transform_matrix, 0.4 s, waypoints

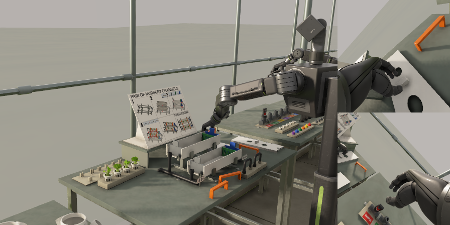R 523 -380 1222, 13 5 -99, 93 34 14, 20, tips 12 23 105, 20 56 105, 5 56 105, -8 34 55, -18 33 49. L 645 102 875, 0 0 -100, -97 -25 0, 27, tips 13 -20 104, 20 -59 105, 5 -59 105, -9 -33 56, -18 -33 50. Base. Camera -839 1624 1545, 75 -61 -24, -63 -78 2
right matrix: -0.342 0.931 0.130 0.523 0.940 0.338 0.052 -0.380 0.005 0.140 -0.990 1.222; gripper: 0.020; thumb: 0.012 0.023 0.105; index: 0.020 0.056 0.105; middle: 0.005 0.056 0.105; ring: -0.008 0.034 0.055; little: -0.018 0.033 0.049
left matrix: 0.252 -0.968 0.004 0.645 -0.968 -0.252 -0.001 0.102 0.002 -0.003 -1.000 0.875; gripper: 0.027; thumb: 0.013 -0.020 0.104; index: 0.020 -0.059 0.105; middle: 0.005 -0.059 0.105; ring: -0.009 -0.033 0.056; little: -0.018 -0.033 0.050
base: 0.000 0.000 0.000

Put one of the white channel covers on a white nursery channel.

right matrix: -0.350 0.928 0.125 0.523 0.937 0.347 0.050 -0.380 0.003 0.134 -0.991 1.222; gripper: 0.019; thumb: 0.012 0.024 0.105; middle: 0.006 0.056 0.105; ring: -0.009 0.034 0.055
left matrix: 0.252 -0.968 0.004 0.647 -0.968 -0.252 -0.001 0.101 0.002 -0.003 -1.000 0.845; middle: 0.005 -0.060 0.105; little: -0.018 -0.032 0.050
